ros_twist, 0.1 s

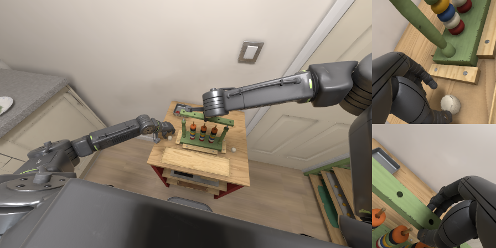R 484 0 1040, 0 0 -100, 100 -1 0, 23, tips 14 22 104, 20 58 105, 6 58 105, -8 36 47, -18 35 43. L 464 186 848, 0 -1 -100, -77 64 0, 23, tips 12 -15 105, 13 -63 105, 5 -37 62, -8 -34 55, -18 -33 50. Base. Head 12 54. Camera 125 16 1467, 57 12 -81, 21 -98 0

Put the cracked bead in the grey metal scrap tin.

right_twist: {linear: {x: 0.000, y: 0.000, z: 0.000}, angular: {x: 0.00, y: 0.00, z: 0.00}}
right_gripper: {position: 0.008}
right_thumb: {thumb_x: 0.000, thumb_y: 0.000, thumb_z: 0.000}
right_index: {index_x: 0.000, index_y: 0.000, index_z: 0.000}
right_middle: {middle_x: 0.000, middle_y: 0.000, middle_z: 0.000}
right_ring: {ring_x: 0.000, ring_y: 0.000, ring_z: 0.000}
right_little: {little_x: 0.000, little_y: 0.000, little_z: 0.000}
left_twist: {linear: {x: 0.000, y: 0.000, z: 0.000}, angular: {x: 0.00, y: 0.00, z: 0.00}}
left_gripper: {position: 0.029}
left_thumb: {thumb_x: 0.000, thumb_y: 0.050, thumb_z: 0.005}
left_index: {index_x: 0.011, index_y: -0.060, index_z: 0.005}
left_middle: {middle_x: -0.005, middle_y: -0.020, middle_z: 0.094}
left_ring: {ring_x: 0.000, ring_y: 0.000, ring_z: 0.000}
left_little: {little_x: 0.000, little_y: 0.000, little_z: 0.000}
cmd_vel: {linear: {x: 0.000, y: 0.000}, angular: {z: 0.00}}
head: {pan: 0.00, tilt: 0.00}
